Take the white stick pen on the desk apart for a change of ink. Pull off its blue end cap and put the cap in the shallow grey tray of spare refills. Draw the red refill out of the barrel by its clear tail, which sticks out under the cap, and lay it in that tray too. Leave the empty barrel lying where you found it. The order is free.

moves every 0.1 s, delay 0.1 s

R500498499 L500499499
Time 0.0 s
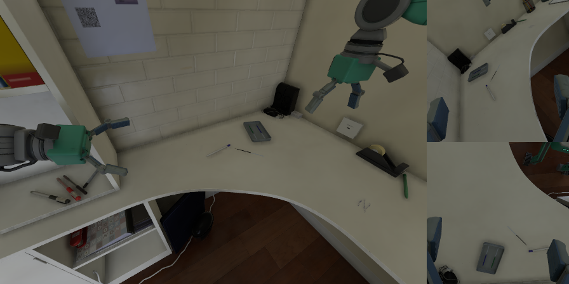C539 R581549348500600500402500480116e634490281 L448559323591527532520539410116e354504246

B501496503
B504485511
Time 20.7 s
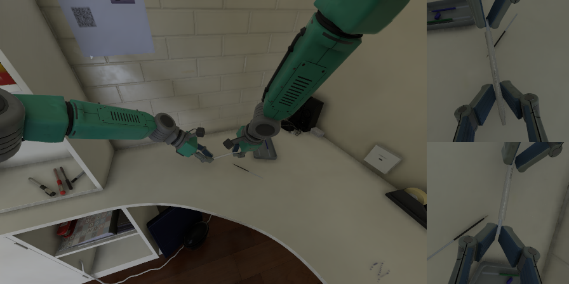C539 R523599360475589538480456588005e553477300 L497606359572569506509500400010e412528296

R535487501
R542486502
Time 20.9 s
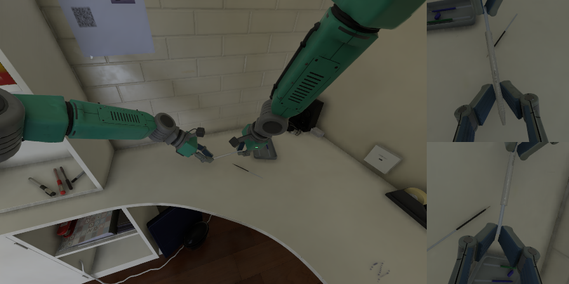C539 R530597361475589538480456588005e561475300 L497606359572569506509500400010e412528296

R543485502499500500500
R542485501
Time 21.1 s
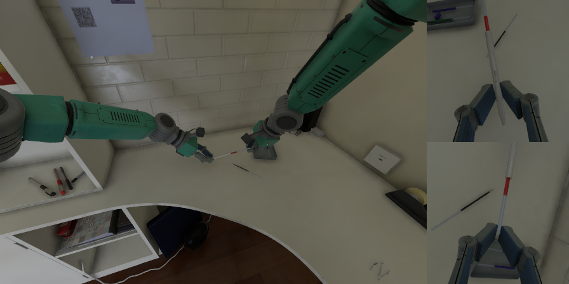C539 R539594361474589538480457588005e575474300 L497606359572569506509500400010e412528296

R539486501
R531489501500501500500
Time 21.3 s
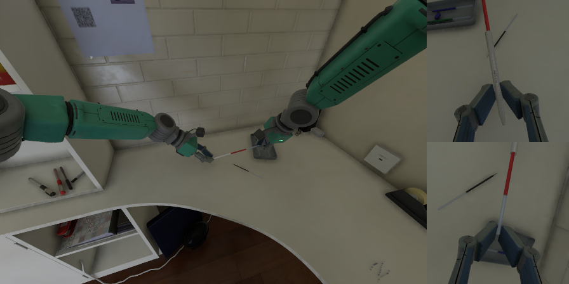C539 R547591362474589538480457588005e589474298 L496606359572569506509500400010e411528296

R520492501500502501500
R510496502500506501500
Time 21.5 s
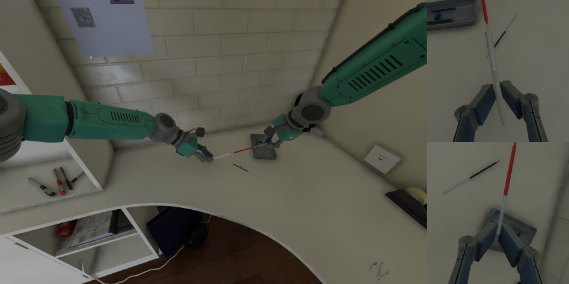C539 R551590362474589538481457588005e593475297 L496606359572570506509500400010e411528296

R503500502499510502500 L498499499500499500500
R499503502499514504500 L498499499499498501500
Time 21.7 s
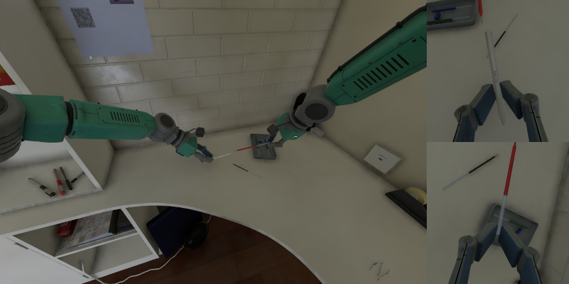C539 R553590363475589539488457590005e593474297 L496606359571570507509500400010e411528296

R500504503499517505500 L498499500499498502500
R500504503499518506500 L499499500500497503500
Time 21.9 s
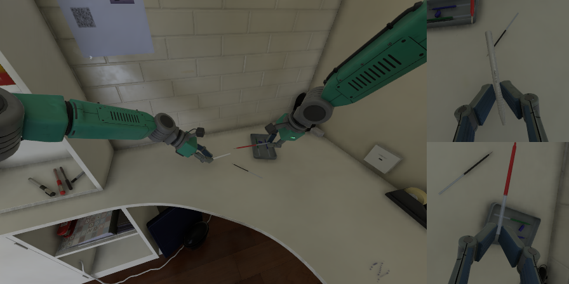C539 R553591364477588541501458591005e586473297 L496607359571571507511499401010e412527296

R501504504499518506500 L498500500500497504500
R501504504499518506500 L498500500499497504500
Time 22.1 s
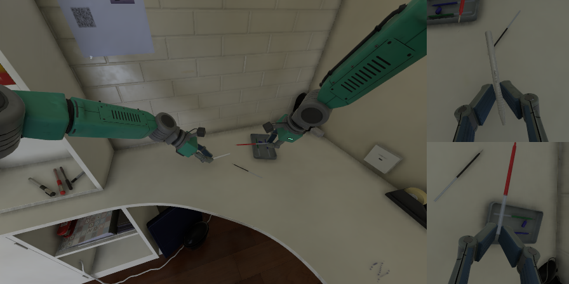C539 R553592364478588543511459590005e583473298 L496607360569572508512500401010e413526296

R501504504499518505500 L498500501499497504500
R501504504499519505500e483505507 L498500501499496503500
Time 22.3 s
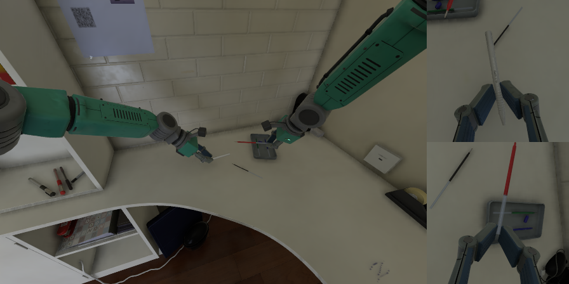C539 R554593366480587545525461588005e578473299 L495607360567574509514499401010e414524296

R501504503499519506500e487506507 L498500500500496503500
R501504503499518506500e489507507 L498500500499497504500
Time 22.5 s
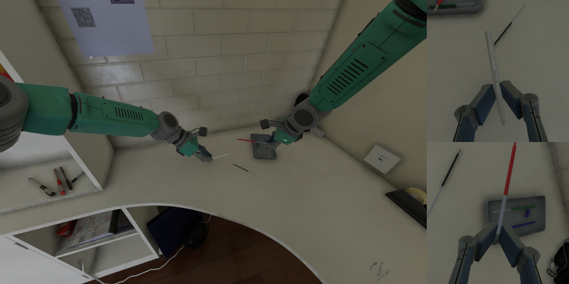C539 R554595367483587547542463583005e573474300 L495608360564576511518499402010e416522296

R501505503499518506500 L499500500499497504500
R501504504499519506500 L498500501499497504500
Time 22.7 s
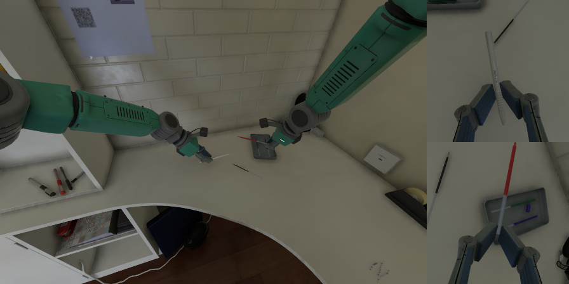C539 R555597368486587548554466577005e570475301 L495608361562578512520499402010e418521296

R501504504499519506500 L498500500499496503500
R500504503498518506500 L498500500500496503500
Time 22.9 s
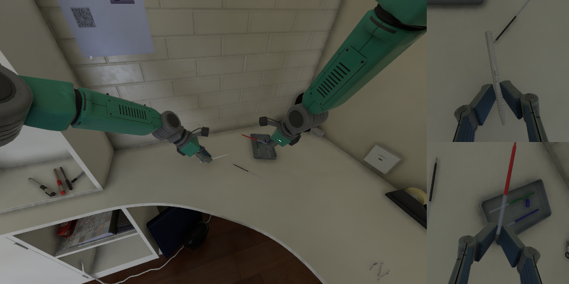C539 R555598369488586549565470569005e567476302 L495608361560579513523498403010e420519296

R501504503498518506500e492508506 L498500500500497504500
R501504504499518505500e493508506 L498500500499497504500
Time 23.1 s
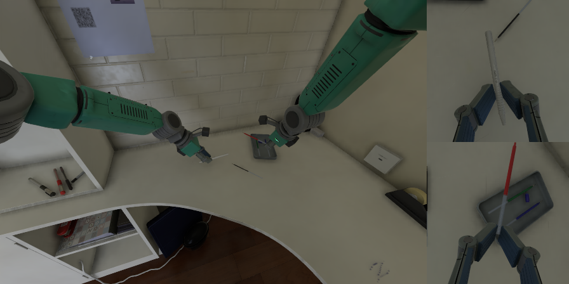C539 R555599370491587549575474561005e566477303 L495609361557581514525499403010e421518296

R501504504499518505500 L498500500499497503500
R500504503499518506500 L498500500499497503500
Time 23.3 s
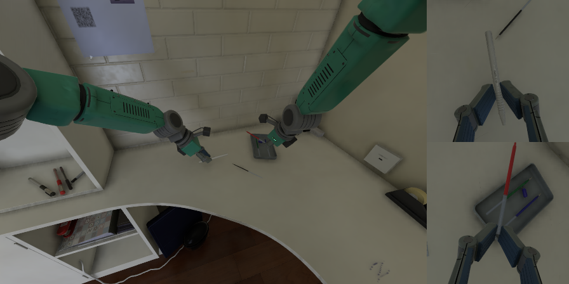C539 R556600371494587549583477550005e564478303 L494609362555582514527499404010e423517296

R501504503499519506500 L498500500499496504500
R501504504499519506500 L498499501499496504500
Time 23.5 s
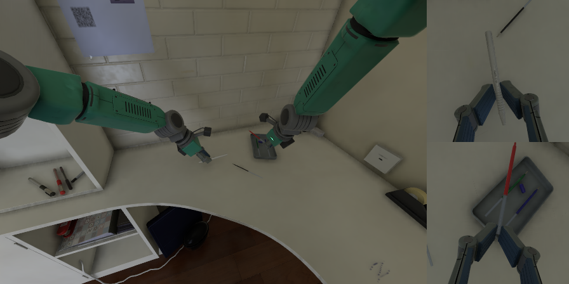C539 R556601371496587549589481542005e563478304 L494609362553583515529499404010e424516296

R501504504498518506500 L499500500499497503500
R501505503498518506500 L498500500500497503500
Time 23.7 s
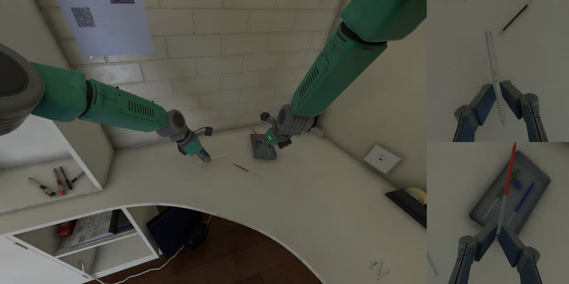C539 R556603373499588548595486527005e559480305 L494610362550585516532499405010e427514295

R501504504499519505500 L498500500500497504500
R501504503499519505500 L498500500499497504500
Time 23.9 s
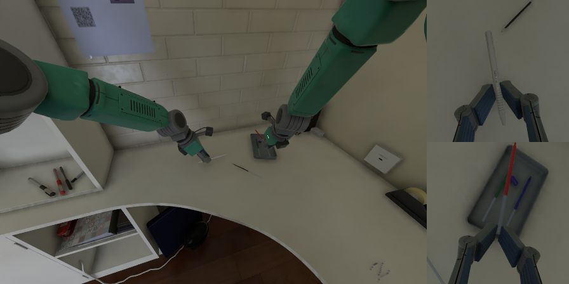C539 R557604374502588547599491513005e556482306 L493610362547586517534500406010e429513295

R500504503499518506500 L498500500499496503500
R501503503499516505500 L498500500499497503500
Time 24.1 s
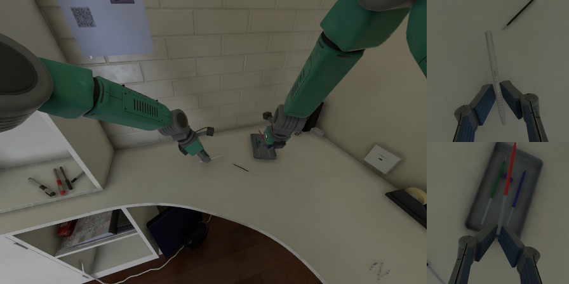C539 R557605374504589546600494503005e554483306 L493610363545588517536499407010e431513295

R501503502499513504500 L498499500500497503500
R500501501499509503500 L499499500500498502500
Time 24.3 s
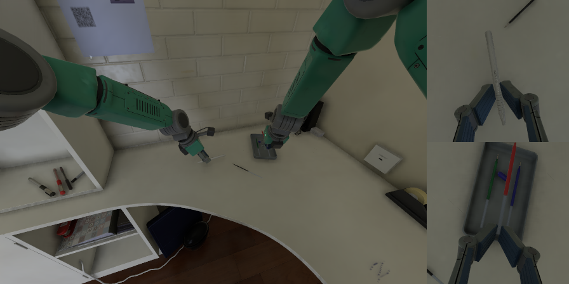C539 R557606375506589544599498490005e550485306 L493611363543589517538500408010e433512294

R500500500500506502500 L499499499500499501500
R500499500500503501500
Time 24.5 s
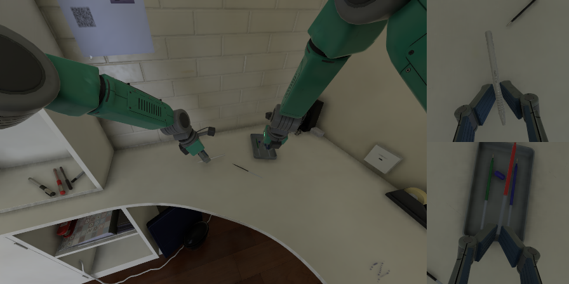C539 R557607376507590543599499486005e550485307 L493611363542589518539500408010e434512294

hold
hold
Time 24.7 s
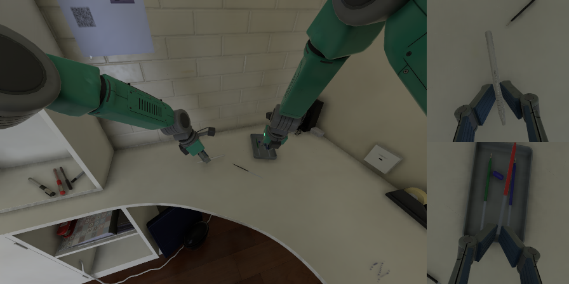C539 R557607376507590543599500484005e549486307 L493611363542589518539500408010e434512294

hold
R499507499 L499503499
R500515499 L499507499
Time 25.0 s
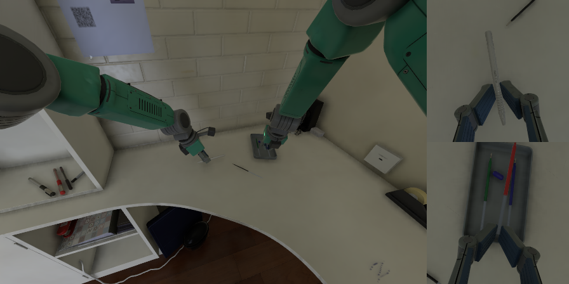C539 R557607376507590543599500485005e549486307 L493611363542589518539500408010e434512295

R500516499 L499510500
R500510499 L499509500
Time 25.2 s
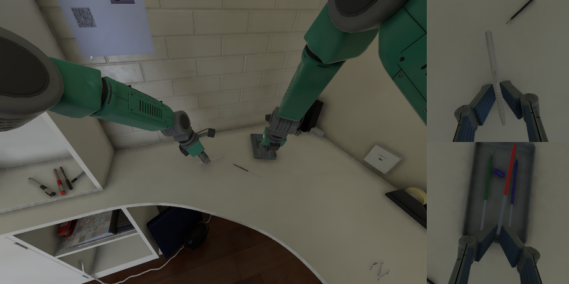C539 R557610376507590543599500485005e550488309 L493613363542589518539500408010e435513295

R499507498 L500509498
R499507499 L500508498
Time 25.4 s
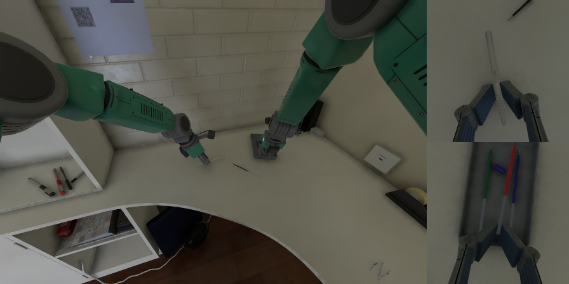C539 R557613376507590543599500485005e551490310 L493616363542589518539500408010e435516295

R499507499500501500500 L499506499
R500505499500501500510 L499503499500500500512
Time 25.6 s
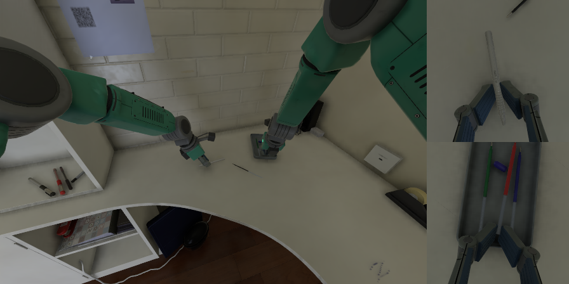C539 R557615376507590543599500485005e551492311 L493617363542589518539500408010e435517296

R499501499501500500508
hold
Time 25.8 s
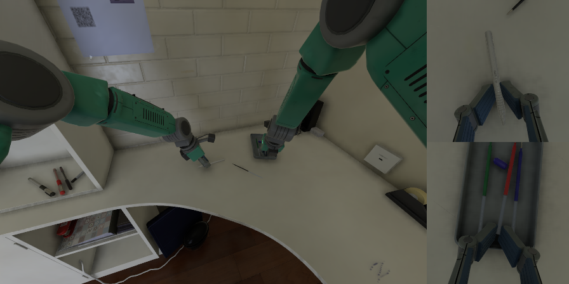C539 R557617376507590543599500484005e551492312 L493618363542589518539500408010e435517296

R500498498500500500500
hold
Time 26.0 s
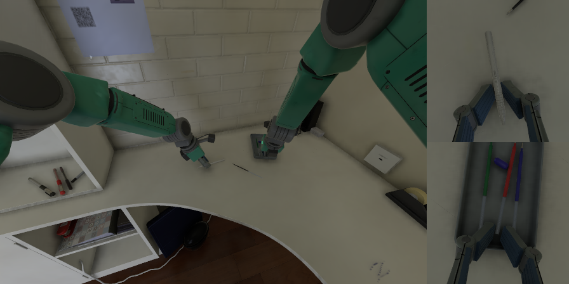C539 R557617376507590544599500484014e551492312 L493618363542589518539500408022e435517296

hold
hold
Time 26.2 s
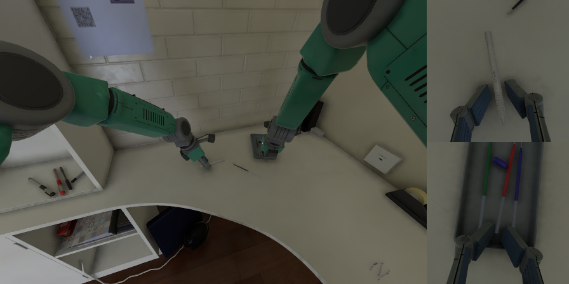C539 R557617376507590543599500484014e551492312 L493618363542589518539500408022e435517296

hold
R499491499 L499492499
R499484499 L499484498
R501472498 L499473497
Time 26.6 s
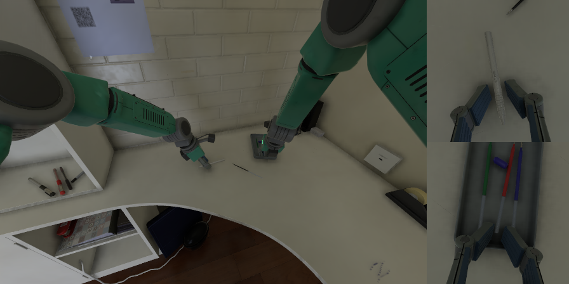C539 R557616375507590543599500484014e551492311 L493618363542589517539500408022e435516295

R503465495500500500540 L498465494500500500540
R508461490500500500540 L495461488500500500540
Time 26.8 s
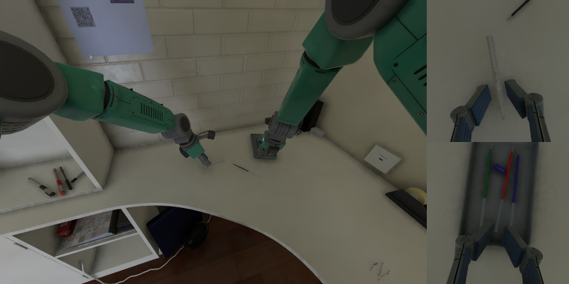C539 R558609375507590543599500484014e550485307 L493611363542589518539500408022e434509293

R513463484500500500540e502474480 L493462480500500500540
R517465479500500500540 L491465474500500500540
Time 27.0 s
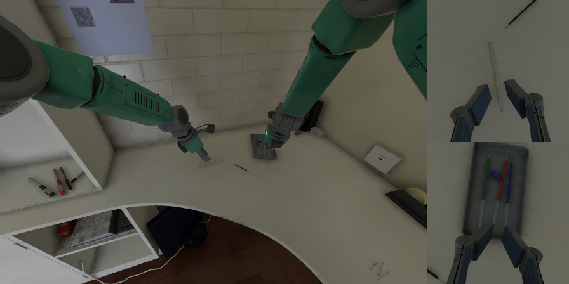C539 R560601373507590543599500484014e551479302 L491603360541589518540500408026e432501291

R518467478500500500540 L490468472500500500540
R516475482500500500540 L492476477500500500540
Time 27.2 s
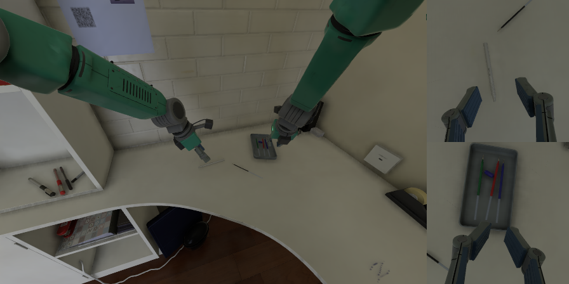C539 R562596370507590544599500484032e553476300 L490598356541589518540500408060e431497289

R510484488500500499540 L494484485500501500540
R504493495499500499540 L497493493499501500540
